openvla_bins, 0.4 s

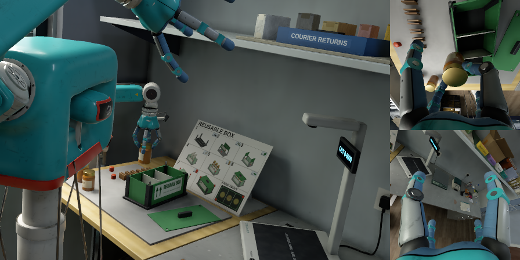R 16 -148 695, 75 40 52, 41 32 -85, 126, tips 0 -73 123, 72 0 123, 0 72 123, -72 0 123. L -192 61 1719, -13 96 27, 99 13 0, 39, tips 0 26 123, 76 0 122, 0 -26 123, -76 0 121. Base. Camera 730, 12 -96 -26

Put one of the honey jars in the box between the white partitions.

128 128 128 128 128 128 255 128 128 128 128 128 128 128 128 128 128 128 128 170 161 117 125 152 133 48 128 128 128 128 128 128 128 128 128 128 128 128 128 128 128
